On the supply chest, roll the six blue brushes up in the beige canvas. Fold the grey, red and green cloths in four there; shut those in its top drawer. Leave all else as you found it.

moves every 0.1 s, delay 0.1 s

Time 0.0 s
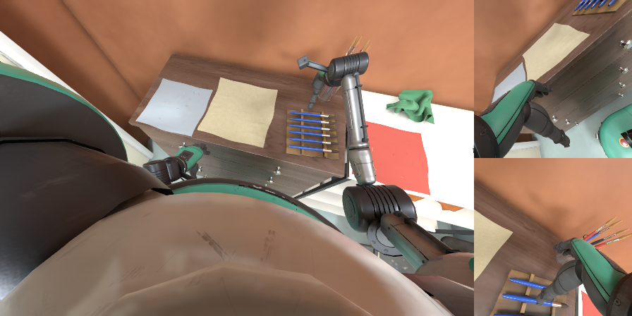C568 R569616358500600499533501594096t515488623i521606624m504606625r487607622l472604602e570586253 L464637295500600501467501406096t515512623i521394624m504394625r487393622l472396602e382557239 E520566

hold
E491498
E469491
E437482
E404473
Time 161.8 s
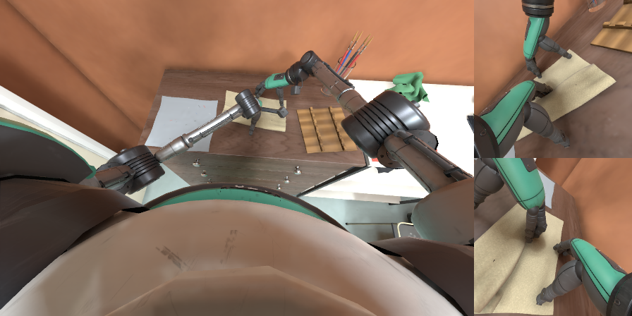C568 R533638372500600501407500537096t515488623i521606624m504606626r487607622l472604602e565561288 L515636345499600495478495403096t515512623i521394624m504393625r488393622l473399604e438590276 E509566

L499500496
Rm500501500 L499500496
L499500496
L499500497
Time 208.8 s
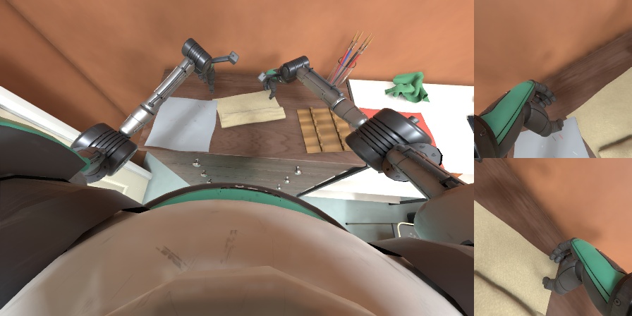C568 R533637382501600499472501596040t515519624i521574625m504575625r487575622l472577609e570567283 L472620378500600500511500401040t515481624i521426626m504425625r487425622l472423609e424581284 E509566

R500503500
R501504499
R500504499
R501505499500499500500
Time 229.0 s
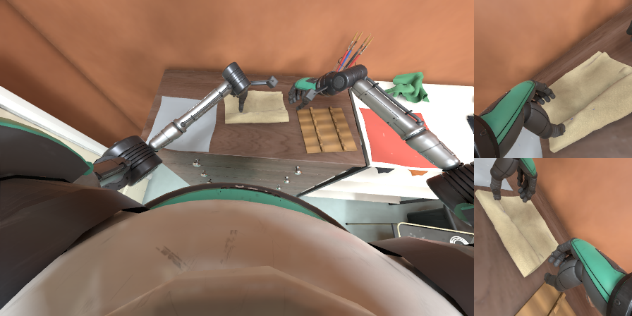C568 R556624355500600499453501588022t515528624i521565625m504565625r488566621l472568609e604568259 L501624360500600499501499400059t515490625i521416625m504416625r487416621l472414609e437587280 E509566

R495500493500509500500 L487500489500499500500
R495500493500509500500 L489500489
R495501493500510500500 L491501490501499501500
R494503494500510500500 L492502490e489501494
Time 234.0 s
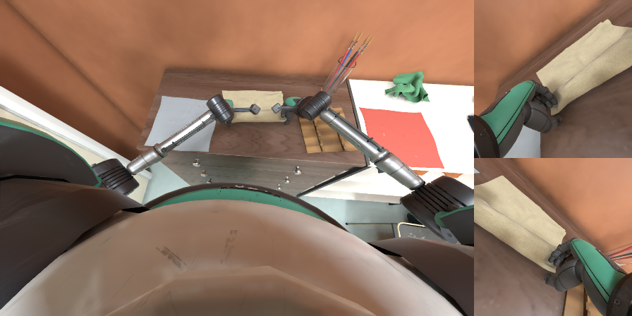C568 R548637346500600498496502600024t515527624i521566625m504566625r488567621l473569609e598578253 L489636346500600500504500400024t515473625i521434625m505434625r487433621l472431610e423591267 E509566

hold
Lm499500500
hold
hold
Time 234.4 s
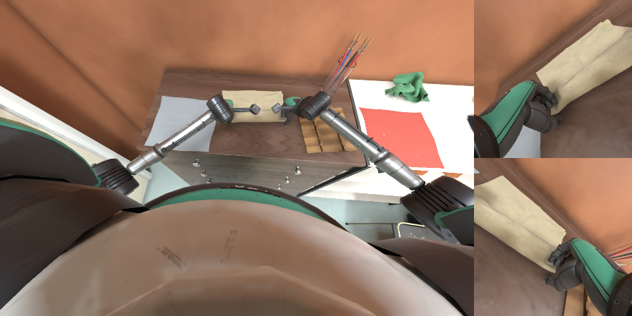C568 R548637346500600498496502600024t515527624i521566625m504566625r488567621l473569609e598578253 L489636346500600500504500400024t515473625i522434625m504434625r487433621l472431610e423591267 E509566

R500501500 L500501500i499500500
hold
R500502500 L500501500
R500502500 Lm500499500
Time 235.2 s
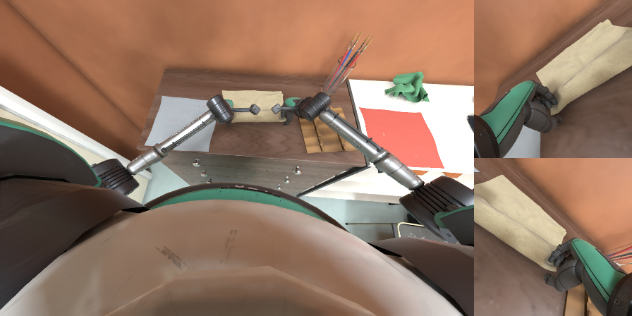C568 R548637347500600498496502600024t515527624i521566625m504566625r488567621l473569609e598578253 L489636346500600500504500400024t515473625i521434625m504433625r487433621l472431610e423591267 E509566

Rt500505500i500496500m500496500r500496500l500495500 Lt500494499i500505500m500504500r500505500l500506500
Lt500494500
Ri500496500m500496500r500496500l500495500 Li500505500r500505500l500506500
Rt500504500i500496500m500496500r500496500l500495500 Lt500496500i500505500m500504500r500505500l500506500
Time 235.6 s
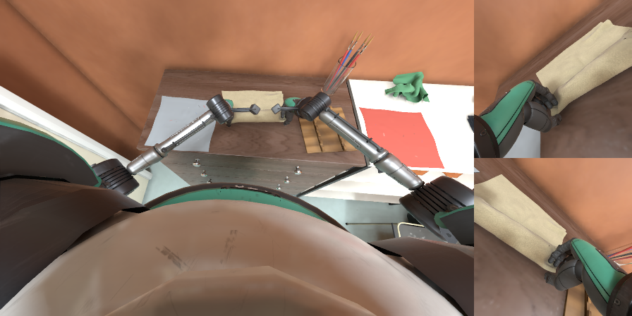C568 R548637346500600498496502600017t515531624i521564625m504563625r488564621l473565609e598578253 L489636346500600500504500400017t515469624i521437625m504436625r487437622l472435610e423591267 E509566

Rt500504500i500496500m500496500r500496500l500495500 Lt500495500i500505500m500504501r500505500l500506500
Rt500504500i500496500m500496500r500496500l500495500 L500502500i500506500m500504501r500505500l501506500
Rt500504500i500496500m500496500r500495500l500495500 Lt500495500i500506500m500505500r500505500l501506500
R500501500t500504500i500496500m500496500l500495500 L500502499500500500500t500495500i500506500m500505500r500505500l500506500
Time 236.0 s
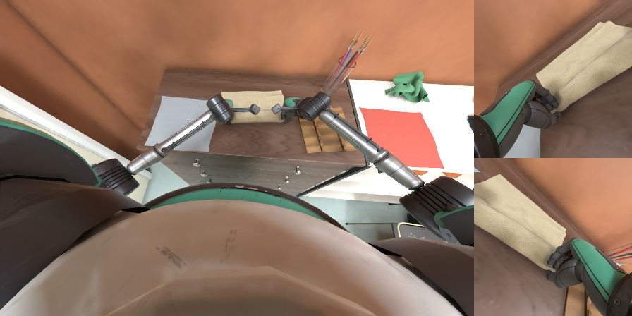C568 R548637346500600498496502600008t515535624i521559625m504558625r488559621l473559609e598578253 L489636346500600500504500400007t515464625i521442626m504441626r487443622l472443610e423591267 E509566

R500502500t500504500i500495500m500496500r500495500l500495500 Lt500495500i500507499m500505500r500505500l500506499
Rt500504500i500495500m500496500r500495500l500495500 Lt500494500i500507499m500505500r500505500l500505499
Rt500504500i500495500m500496500r500495500l500495500 Lt500493499i500507498m500506500r500505500
Rt500505500i500495500m500495500r500495500l500496500 Lt500494499i500503499m500506500r500504500l500501500
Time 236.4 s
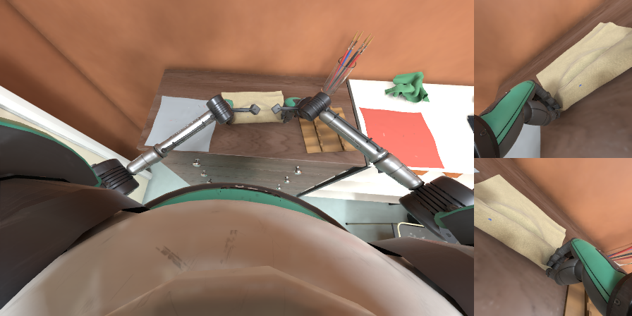C568 R548637347500600499496501600000t515540624i521554625m504553625r488553622l472553609e598578253 L489636346500600500504500400000t515461625i521447626m504447626r487449622l472450609e423591267 E509566

Rt500506500i500494499m500495500r500495500 Li500505498m500501499
R500502499t500507499i500498499m500495500 L500501500t500489497i499508498m500502498
Rt500508497i499494498m500498499 Lt501485495i499510497m501503498
Rt500513496i499491497m500497498 L500502500
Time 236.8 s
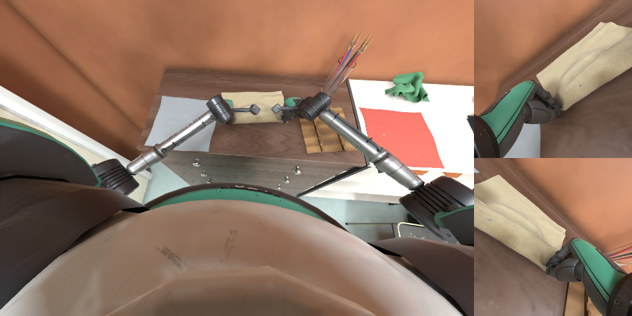C568 R548637347500600499496501600000t515540626i522553626m504550626r487547622l472549609e598578253 L489636346500600500504500400000t516460626i522447626m504449626r487453622l472451609e423591267 E509566

Rt501516495i499490497m500497498
hold
R500501500
hold
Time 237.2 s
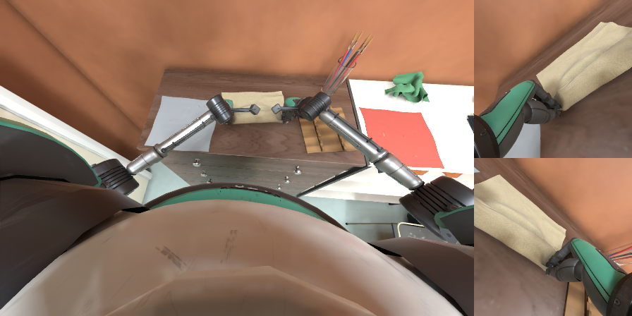C568 R548637347500600498496502600000t515540626i522552626m503549626r488547622l472549609e598578253 L489636346500600500504500400000t515460626i522448626m505450626r487453622l472451609e423591267 E509566

hold
R500502500
hold
hold
hold
hold
hold
R500501500
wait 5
R500500500 L500500500
R501498500 L500499500
R501495501 L499496501499500500500
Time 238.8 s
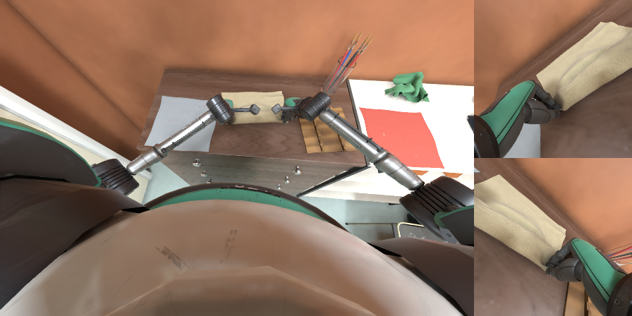C568 R548637346500600498496502600000t515541626i522553626m503549626r488547622l472549609e598578253 L489636346500600500504500400000t515460626i522448626m505450626r487453622l472451609e423591267 E509566

R501493501 L499494501
R500492501 L499493501499500500500
R500492502 L499492501
R500492503499500500500 L500492502498500500500
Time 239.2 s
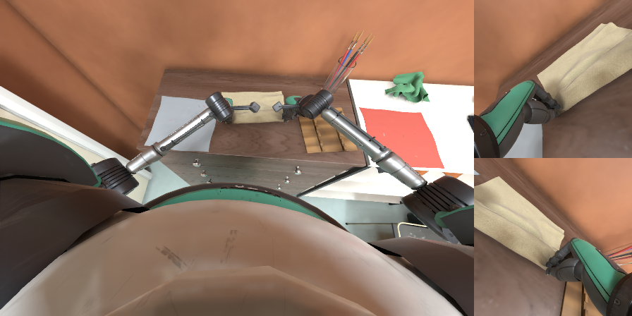C568 R549635346500600498496502600000t515541626i522553626m503550626r488547622l472549609e599577253 L489634346500600499504499400000t515460626i522448626m505450626r487453622l472451609e423591267 E509566

R500492503498500500500 L500493503
R500493503498500500500 L500493504498500500500
R500494504498500500500 L500493504497500500500
R499494504498500500500 L500494504497500500500
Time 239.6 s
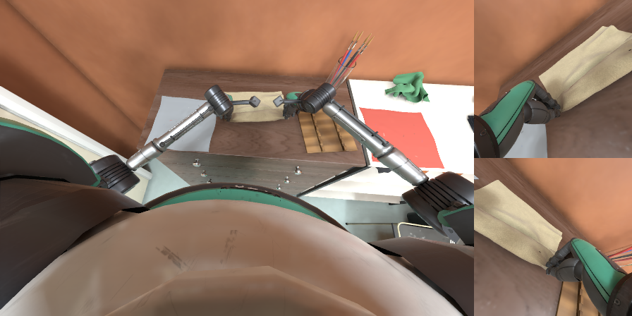C568 R549632348500600496496504600000t515541626i522553626m503550626r488547622l472549609e599576255 L489631347500600496504496400000t515460626i522448626m505450626r487453622l472451609e424590269 E509566

R500495504497500499500 L500495505498500500500
R500496505497500499500 L500496505498500500500
R499496506497500500500 L500496505497500500500
R500497505 L500496505497500500500
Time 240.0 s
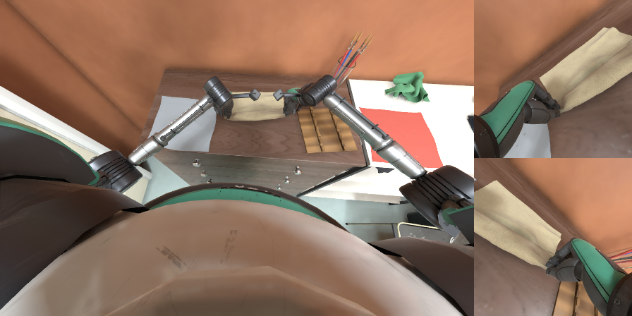C568 R548629350501600492496508600000t515541626i522553626m503550626r488547622l472549609e597575258 L489629349500600492504492400000t515460626i522448626m505450626r487453622l472451609e425589272 E509566

R500497505498500500500 L500498505498500500500
R500498504498500500500 L500499504499500500500
R500499503 L500498503499500500500
R500499501
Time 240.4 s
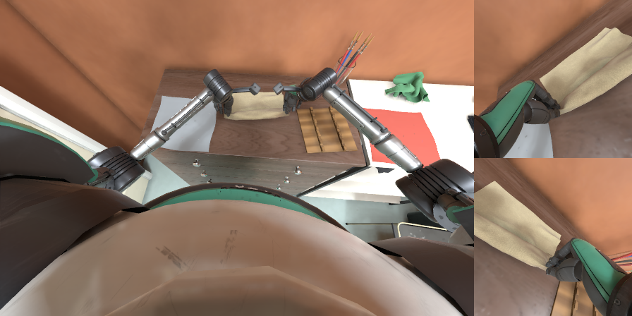C568 R548628352501599489496511599000t515541626i522553626m503550626r488547622l472549609e596575261 L489628351500599489504489401000t515460626i522448626m505450626r487453622l472451609e427589274 E509566

hold
hold
hold
hold
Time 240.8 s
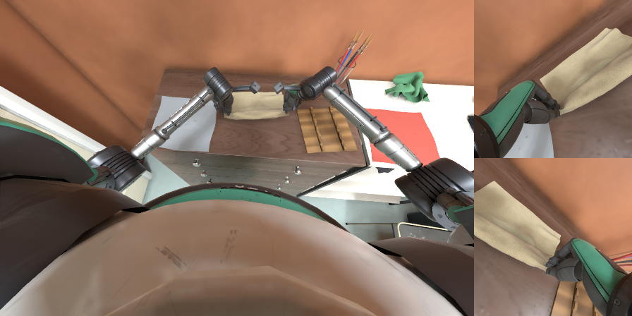C568 R548628352501599489496511599000t515541626i522553626m503550626r488547622l472549609e595575261 L489628351500599488504488401000t515460626i522448626m505450626r487453622l472451609e427588275 E509566

hold
R500499503499500500500 L499500502499500500500
R500499505497500500500 L499500505498500500500
R500499506497500500500 L500499506497500500500
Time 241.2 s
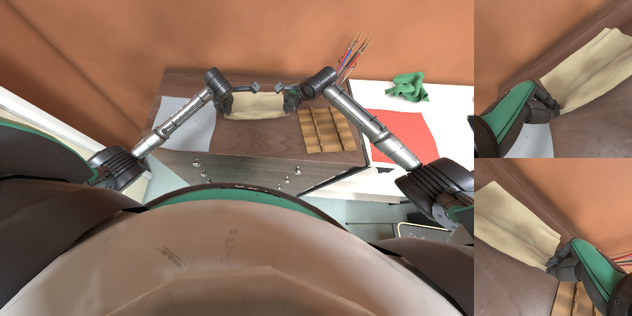C568 R548628352501599488496512599000t515541626i522553626m503550626r488547622l472549609e595575262 L489628352500599488504488401000t515460626i522448626m505450626r487453622l472451609e427588275 E509566

R499500505498500500500 L500499506497500500500
R499500505498500500500 L499499506498500500500
R500499505498500500500 L499499505498500500500
R500499505497500500500 L500499505498500500500
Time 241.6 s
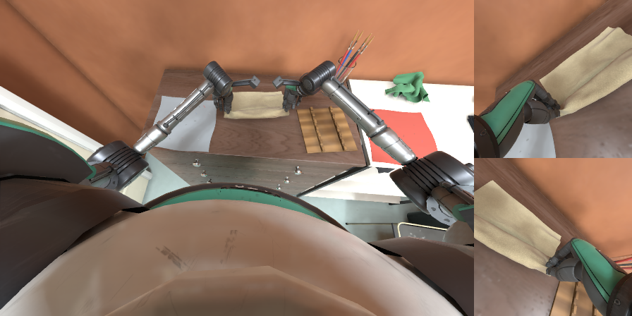C568 R548628354501599484496516599000t515541626i522553626m503550626r488547622l472549609e593574265 L488628354500599484504484401000t515460626i522448626m505450626r487453622l472451609e429587277 E509566

R500500505 L500499505498500499500
R500500505498500500500 L500500505498500500500
R500500505497500500500 L500500505498500500500
R499500504 L500500505497500500500
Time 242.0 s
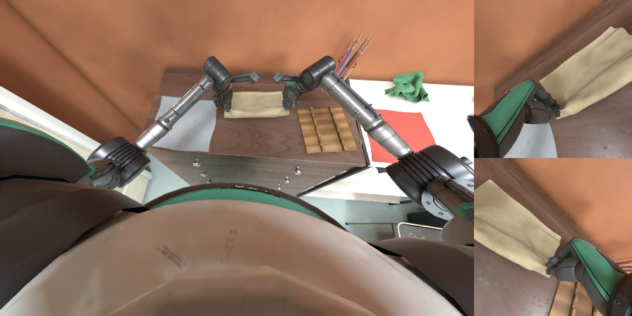C568 R548628357501598480496520598000t515541626i522553626m503550626r488547622l472549609e591573268 L488627356501598481504481402000t515460626i522448626m505450626r487453622l472451609e430587279 E509566

R500500504498500499500 L499500504
R500500504497500499500 L499500504498500500500
R499500504497500500500 L500501504497500500500
R500501504498500500500 L500501504
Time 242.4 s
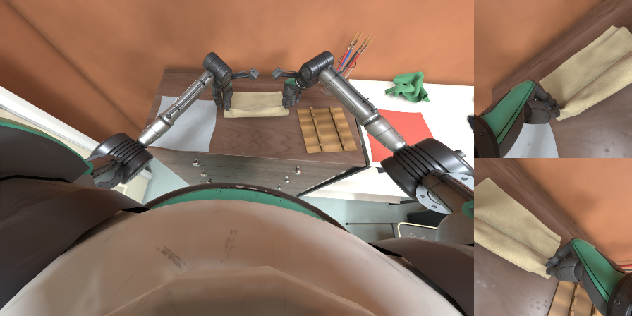C568 R548628358501597476496524597000t515541626i522553626m503550626r488547622l472549609e588572271 L488628358501597477504477403000t515460626i522448626m505450626r487453622l472451609e432586281 E509566

R500501505498500500500 L500501504498500500500
R500501504498500500500 L500501504497500500500
R500501503498500500500 L500501504
R500501503498500500500 L500501504498500499500
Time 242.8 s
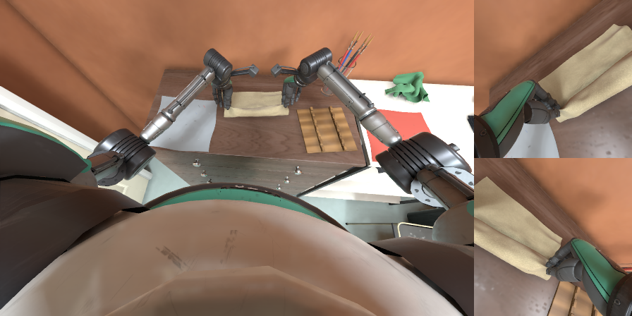C568 R548629360501596473496527596000t515541626i522553626m503550626r488547622l472549609e586571273 L488628360501596473504473404000t515460626i522448626m505450626r487453622l472451609e434584284 E509566

R500501504498500500500 L500502503498500499500
R500502504497500500500 L499502503497500500500
R500502503 L500501503
R500501502499500500500 L500500502499500500500
